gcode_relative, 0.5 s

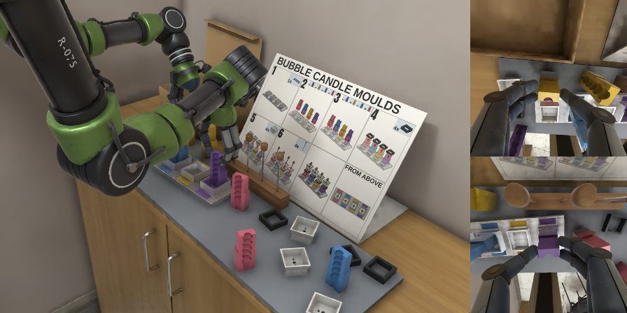R 528 -119 110, 0 -2 -100, -6 -100 2, 29, tips 0 -24 145, 12 22 147, -12 22 147. L 630 86 98, 0 0 -100, -16 -99 0, 32, tips 0 25 146, 12 -24 147, -12 -24 147. Base. Camera -136 -716 678, 65 54 -54, 65 -76 3

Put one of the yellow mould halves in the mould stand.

T1 G91 G1 X1.9 Y-9.1 Z35.3 A-1.5 B-0.5 C1.5 S45.0
T1 M100 (thumb) 0.0 -7.4 0.2
T1 M100 (index) 0.0 7.7 0.2
T1 M100 (middle) 0.0 7.7 0.2
T2 G91 G1 X-0.2 Y0.1 Z0.8 A0.0 B0.0 C0.0 S10.7
T2 M100 (thumb) 0.0 -18.4 -7.6
T2 M100 (index) 0.0 16.0 -5.9
T2 M100 (middle) 0.0 15.4 -5.7
